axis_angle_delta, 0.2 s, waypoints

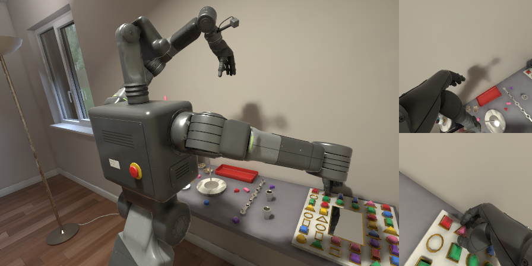R 587 -461 33, 0 0 -100, 100 -3 0, 24, tips 15 27 124, 25 65 125, 6 65 125, -10 42 58, -22 41 53. L 420 -66 591, 0 0 -100, -100 0 0, 96, tips 15 12 123, 21 -106 124, 4 -106 125, -13 -107 122, -28 -104 102. Base. Camera -379 -497 608, 76 58 -29, 58 -81 -9

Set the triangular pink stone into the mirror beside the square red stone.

right position: 0.0 0.5 2.2; gripper: 2.7; thumb: 0.0 0.0 0.0; index: -0.1 0.2 0.0; middle: 0.1 0.5 0.0; ring: 0.0 -0.2 0.5; little: 0.0 -0.1 0.4
left position: 0.0 0.0 0.0; rotation: -0.96 0.25 0.08 0.1
base: 0.0 0.0 0.0
